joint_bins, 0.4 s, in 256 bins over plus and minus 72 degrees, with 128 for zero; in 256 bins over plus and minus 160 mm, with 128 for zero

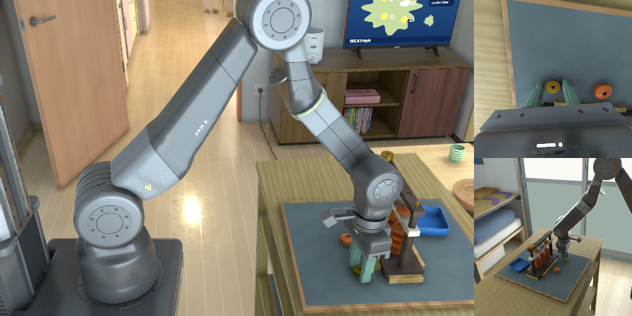R joints -14 49 90 0 41 0, 552 53 829, -1 0 -100, -24 97 0, 38. Torso joints 458. Base. Camera 285 -685 1534, 1 86 -51, 100 -1 0

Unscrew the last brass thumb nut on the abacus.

128 125 128 128 130 132 94 128 128 128 128
